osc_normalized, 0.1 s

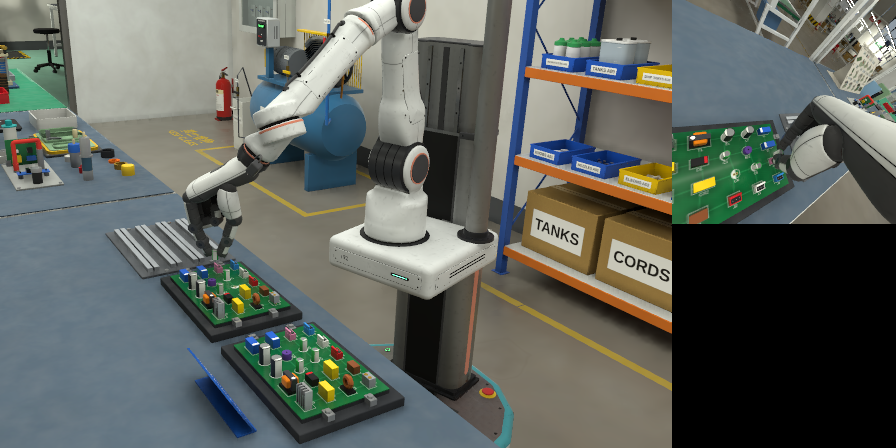R 534 -112 81, -2 -1 -100, 48 -88 0, 0, tips 21 50 176, 23 78 178, 9 64 89, -14 60 80, -31 59 72. Base. Camera 1356 882 605, -72 -60 -35, -64 76 3

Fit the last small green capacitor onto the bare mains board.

[0.022, 0.110, -0.009, 0.002, -0.004, 0.241, 1.00, 0.000, 0.000, 0.000, 0.000, 0.000, 0.000, 0.000, 0.000, 0.000, 0.000, 0.000, 0.000, 0.000, 0.000, 0.000, 0.000, 0.000, 0.000]
